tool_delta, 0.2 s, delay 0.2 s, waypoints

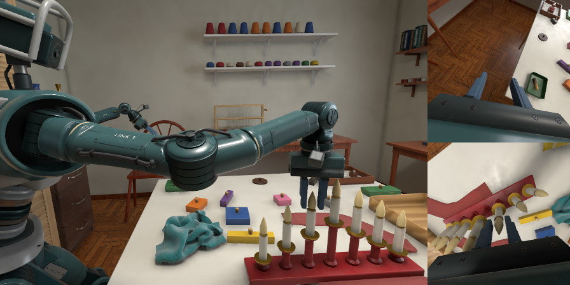R 229 254 492, 0 100 0, -98 0 18, 27. L -343 194 1256, 66 71 24, 32 2 -95, 50. Base. Camera 1206, -1 20 98, 100 3 0

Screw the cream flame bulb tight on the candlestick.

R500499499501500445500 L500501500 B500500500
